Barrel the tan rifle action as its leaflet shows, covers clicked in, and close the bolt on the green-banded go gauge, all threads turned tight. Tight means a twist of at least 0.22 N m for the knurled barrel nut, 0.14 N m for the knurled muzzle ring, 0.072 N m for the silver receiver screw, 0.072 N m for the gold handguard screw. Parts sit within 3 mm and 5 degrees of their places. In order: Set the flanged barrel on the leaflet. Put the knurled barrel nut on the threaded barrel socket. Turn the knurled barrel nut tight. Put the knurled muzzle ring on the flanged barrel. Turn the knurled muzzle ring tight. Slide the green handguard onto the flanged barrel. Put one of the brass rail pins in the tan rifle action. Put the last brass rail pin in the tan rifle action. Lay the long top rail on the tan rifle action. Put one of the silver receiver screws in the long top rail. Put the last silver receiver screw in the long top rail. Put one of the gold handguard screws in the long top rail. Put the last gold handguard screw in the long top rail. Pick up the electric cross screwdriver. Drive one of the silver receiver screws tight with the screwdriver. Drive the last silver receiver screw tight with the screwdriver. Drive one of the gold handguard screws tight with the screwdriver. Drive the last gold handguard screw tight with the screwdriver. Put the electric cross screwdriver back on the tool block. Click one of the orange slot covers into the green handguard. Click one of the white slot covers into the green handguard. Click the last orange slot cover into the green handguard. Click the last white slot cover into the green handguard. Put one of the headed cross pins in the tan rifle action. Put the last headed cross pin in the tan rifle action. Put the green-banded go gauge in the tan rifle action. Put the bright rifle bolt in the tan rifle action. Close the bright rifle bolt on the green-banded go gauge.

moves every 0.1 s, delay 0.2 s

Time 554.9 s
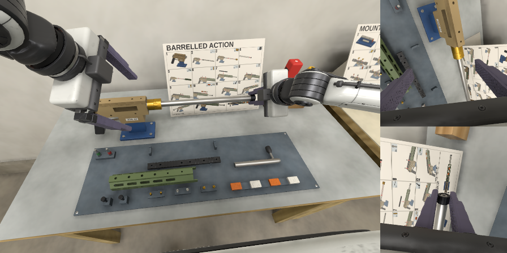C551 R558602366493571571507571430024e623540276 L461572326517588544505455589128e381528269 E494551

hold
hold
L506502504501499500460
L513505510502498501460
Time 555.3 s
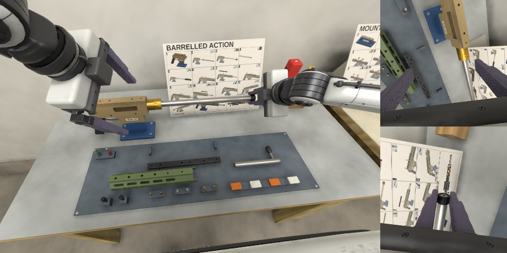C551 R558602366493571571507571430024e623540276 L460572324515590541506458590128e382527270 E494551

L522510517503496502460
L531514523504493503500
L538517529506492504460
L542519533507492504460e552501534
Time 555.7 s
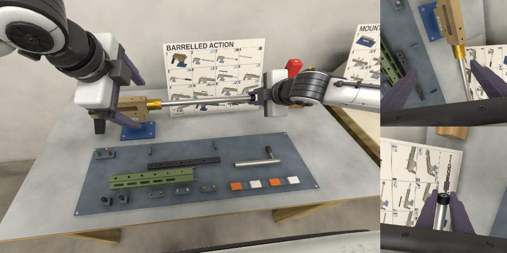C551 R559602366493571571507571430024e623540276 L470576331509589545501454589089e392527279 E494551

L540522533507492504470
L535523532507492504500
L527522528506494502500
L518520523504497501500
